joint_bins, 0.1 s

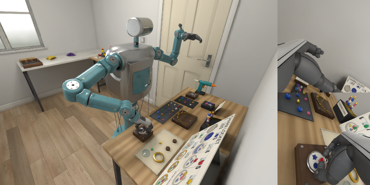R joints 56 77 -74 120 71 -35 -3, 413 -278 30, 0 0 -100, 69 72 0, 9, tips 17 30 107, 18 64 108, 6 43 73. L joints 18 61 62 132 99 -83 90, 354 347 497, 45 -86 -24, -89 -46 -2, 96, tips 15 12 123, 21 -106 124, 4 -106 125. Torso joints 280. Base. Camera 783 -726 636, -59 64 -49, 73 68 0

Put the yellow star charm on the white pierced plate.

129 129 129 130 130 126 128 24 128 128 128 128 128 128 128 128 128 128 128 128 128 128 128 128 255 128 128 128 128 128 128 128 128 128 128 128 128 128
